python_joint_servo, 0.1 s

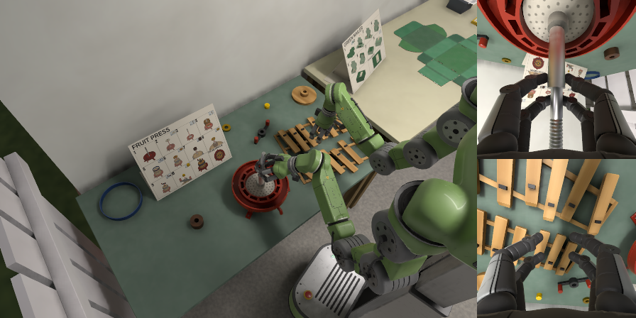R joints 14 13 3 99 119 152 14, 484 -292 94, 2 4 -100, 2 100 4, 40, tips 18 -28 147, 18 28 146, -18 28 146, -18 -28 146. L joints -35 -12 32 87 -14 -87 -14, 564 47 155, 75 22 -62, -27 96 1, 21, tips 19 18 146, 18 -19 146, -18 -5 142, -18 6 142. Torso joints 780. Base. Camera 201 627 1220, 36 -43 -83, -77 -63 0
right.servo_j([0.253, 0.227, 0.048, 1.733, 2.076, 2.653, 0.245])
right.gripper.move(0.040)
right.move_thumb(0.018, -0.028, 0.147)
right.move_index(0.018, 0.028, 0.146)
right.move_middle(-0.018, 0.028, 0.146)
right.move_ring(-0.018, -0.028, 0.146)
left.servo_j([-0.609, -0.217, 0.566, 1.523, -0.246, -1.520, -0.248])
left.gripper.move(0.021)
left.move_thumb(0.019, 0.018, 0.146)
left.move_index(0.018, -0.019, 0.146)
left.move_middle(-0.018, -0.005, 0.142)
left.move_ring(-0.018, 0.006, 0.142)
torso.move(0.780)
base.move(0.000, 0.000, 0.000)

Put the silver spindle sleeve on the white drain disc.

left.servo_j([-0.607, -0.216, 0.557, 1.515, -0.252, -1.504, -0.247])
left.gripper.move(0.006)
left.move_thumb(0.019, 0.001, 0.139)
left.move_index(0.019, 0.005, 0.136)
left.move_middle(-0.018, 0.004, 0.136)
left.move_ring(-0.018, -0.004, 0.137)
